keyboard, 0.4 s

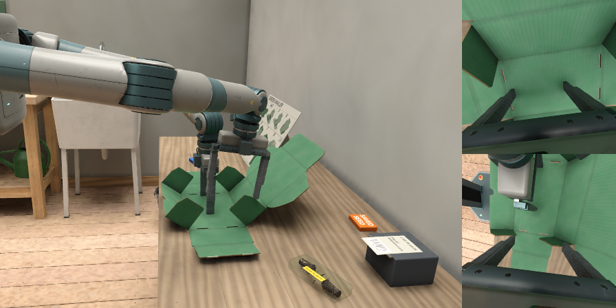R 25 429 1017, -14 99 -2, 97 14 20, 126. L -53 528 1165, 0 100 0, 20 0 -98, 127. Base. Camera 542, 1 30 95, 100 -5 0

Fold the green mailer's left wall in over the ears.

R> a49 f8 s10 j1 x1
